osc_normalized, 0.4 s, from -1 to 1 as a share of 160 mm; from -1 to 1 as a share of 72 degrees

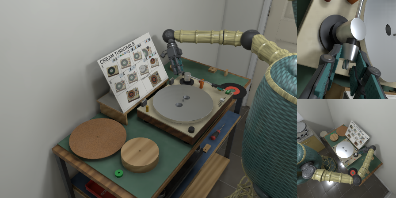R 745 -337 152, -60 41 -68, 1 86 51, 26. Base. Camera -7 925 1042, 49 -63 -60, -79 -61 -1

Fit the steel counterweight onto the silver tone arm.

[0.002, 0.002, -0.006, 0.000, 0.000, 0.000, 0.05, 0.000, 0.000, 0.000]
